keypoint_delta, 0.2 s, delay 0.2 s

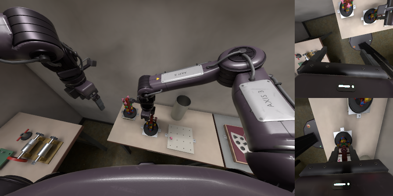R 0 566 297, 1 100 3, 20 -3 98, 33. L -246 353 258, 0 100 0, 87 0 -48, 110. Base. Camera 757, 0 78 62, 100 0 0

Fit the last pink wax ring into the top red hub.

R500496501500499499500499499 L500500500 B500500500
